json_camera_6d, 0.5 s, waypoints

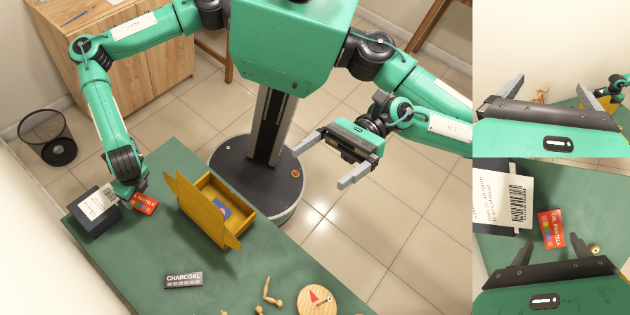R -320 121 1036, -9 53 84, 43 -74 51, 77. L 160 16 618, -80 51 -31, -56 -49 66, 110. Base. Camera 1034, 7 -53 -84
{"right": {"position": [-0.320, 0.121, 1.036], "rotation": [-0.900, -0.407, 0.158, 0.427, -0.745, 0.512], "gripper": 0.077}, "left": {"position": [0.160, 0.016, 0.618], "rotation": [-0.186, -0.707, -0.682, -0.565, -0.491, 0.663], "gripper": 0.110}, "base": [0.000, 0.000, 0.000]}

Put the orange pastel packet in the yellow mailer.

{"right": {"position": [-0.320, 0.153, 1.088], "rotation": [-0.899, -0.411, 0.150, 0.426, -0.742, 0.518], "gripper": 0.076}, "left": {"position": [0.160, 0.016, 0.619], "rotation": [-0.186, -0.708, -0.682, -0.565, -0.490, 0.663], "gripper": 0.110}, "base": [0.000, 0.000, 0.000]}
